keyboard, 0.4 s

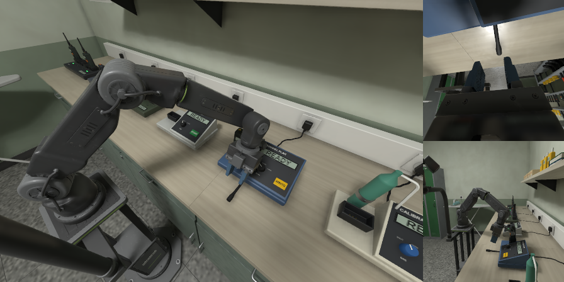R 83 440 290, -22 94 -26, 78 1 -63, 40. Camera 530, 0 70 71, 100 0 0

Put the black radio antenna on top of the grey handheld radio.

> d7 f11 s8 k3 j2
